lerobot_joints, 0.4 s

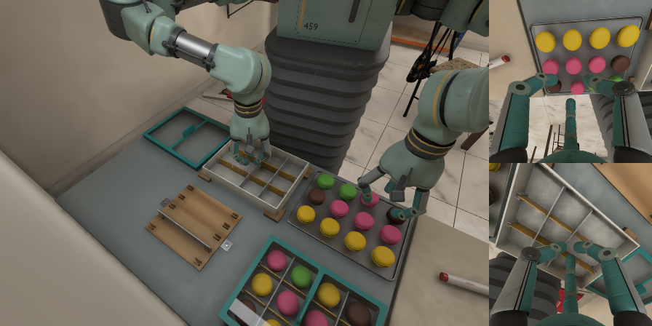R joints 91 29 -107 121 -124 87 -16, 400 -89 76, 2 5 -100, -11 -99 -5, 14, tips 0 -16 147, 13 7 147, -13 8 147. L joints 87 49 -92 118 -127 105 -39, 435 223 119, 0 0 -100, 25 -97 0, 47, tips 0 32 147, 27 -16 147, -28 -16 147. Torso joints 464. Base. Camera 801 77 553, -60 -28 -75, -40 92 -2
{"right_j1.pos": 91.1, "right_j2.pos": 29.2, "right_j3.pos": -106.8, "right_j4.pos": 120.7, "right_j5.pos": -124.3, "right_j6.pos": 86.7, "right_j7.pos": -16.2, "right_grip.pos": 10, "right_thumb_x.pos": 0.0, "right_thumb_y.pos": -15.8, "right_thumb_z.pos": 147.2, "right_index_x.pos": 12.6, "right_index_y.pos": 7.2, "right_index_z.pos": 146.6, "right_middle_x.pos": -13.3, "right_middle_y.pos": 7.5, "right_middle_z.pos": 146.9, "left_j1.pos": 87.0, "left_j2.pos": 48.7, "left_j3.pos": -92.2, "left_j4.pos": 117.7, "left_j5.pos": -127.1, "left_j6.pos": 105.0, "left_j7.pos": -39.2, "left_grip.pos": 33, "left_thumb_x.pos": 0.0, "left_thumb_y.pos": 31.5, "left_thumb_z.pos": 147.0, "left_index_x.pos": 27.3, "left_index_y.pos": -15.6, "left_index_z.pos": 146.5, "left_middle_x.pos": -27.7, "left_middle_y.pos": -15.6, "left_middle_z.pos": 146.7, "t1.pos": 463.9, "forward.pos": 0.0, "left.pos": 0.0, "turn_left.pos": 0.0}

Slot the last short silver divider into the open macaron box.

{"right_j1.pos": 94.5, "right_j2.pos": 29.5, "right_j3.pos": -110.2, "right_j4.pos": 110.4, "right_j5.pos": -116.8, "right_j6.pos": 82.7, "right_j7.pos": -46.3, "right_grip.pos": 12, "right_thumb_x.pos": 0.0, "right_thumb_y.pos": -16.9, "right_thumb_z.pos": 146.8, "right_index_x.pos": 14.0, "right_index_y.pos": 7.7, "right_index_z.pos": 146.7, "right_middle_x.pos": -14.3, "right_middle_y.pos": 8.2, "right_middle_z.pos": 147.1, "left_j1.pos": 87.0, "left_j2.pos": 48.7, "left_j3.pos": -92.2, "left_j4.pos": 117.7, "left_j5.pos": -127.1, "left_j6.pos": 105.0, "left_j7.pos": -39.2, "left_grip.pos": 33, "left_thumb_x.pos": 0.0, "left_thumb_y.pos": 32.1, "left_thumb_z.pos": 146.8, "left_index_x.pos": 27.8, "left_index_y.pos": -15.7, "left_index_z.pos": 146.7, "left_middle_x.pos": -28.1, "left_middle_y.pos": -15.7, "left_middle_z.pos": 146.8, "t1.pos": 463.9, "forward.pos": 0.0, "left.pos": 0.0, "turn_left.pos": 0.0}
